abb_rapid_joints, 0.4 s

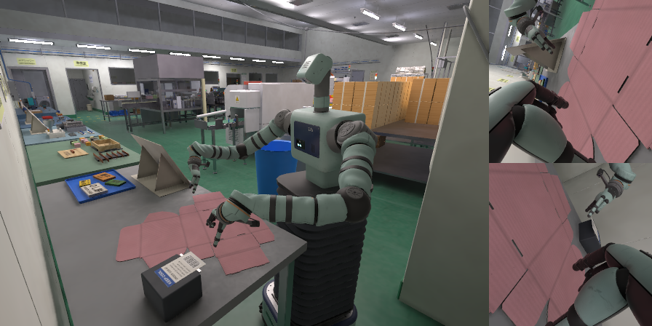R joints 41 37 -18 80 106 -82 -54, 568 -180 88, 37 17 -91, -1 98 18, 61, tips 13 -11 103, 13 89 104, 5 36 63. L joints 49 53 -44 82 120 -58 -63, 565 190 88, 38 -16 -91, -1 98 -17, 60, tips 13 10 103, 13 -88 104, 5 -37 62. Torso joints 292. Base. Camera 701 859 545, -34 -89 -31, -93 36 -1
T_ROB_R: MoveAbsJ [40.7,36.6,-17.8,80.3,106.3,-82.3,-53.9], vmax, fine, tool0;
T_ROB_R: g_MoveTo 60.5;
T_ROB_R: Set_thumb [12.7,-10.6,103.2];
T_ROB_R: Set_index [13.1,88.7,104.0];
T_ROB_R: Set_middle [5.4,36.4,63.3];
T_ROB_L: MoveAbsJ [48.9,53.4,-43.6,82.4,119.9,-58.5,-62.7], vmax, fine, tool0;
T_ROB_L: g_MoveTo 60.0;
T_ROB_L: Set_thumb [13.0,10.4,103.3];
T_ROB_L: Set_index [12.8,-87.6,104.3];
T_ROB_L: Set_middle [5.3,-36.8,62.3];
Set_torso [291.6];
Set_base [0.0,0.0,0.0];

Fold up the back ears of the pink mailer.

T_ROB_R: MoveAbsJ [41.9,33.7,-17.3,74.5,103.7,-79.8,-60.0], vmax, fine, tool0;
T_ROB_R: g_MoveTo 43.1;
T_ROB_R: Set_thumb [12.7,2.4,98.5];
T_ROB_R: Set_index [13.0,76.5,99.4];
T_ROB_R: Set_middle [5.5,36.2,62.9];
T_ROB_L: MoveAbsJ [49.6,49.3,-43.1,75.6,119.6,-58.6,-67.4], vmax, fine, tool0;
T_ROB_L: g_MoveTo 42.6;
T_ROB_L: Set_thumb [13.0,-1.6,98.6];
T_ROB_L: Set_index [12.8,-73.9,95.9];
T_ROB_L: Set_middle [5.5,-36.3,62.8];
Set_base [0.0,0.1,0.0];
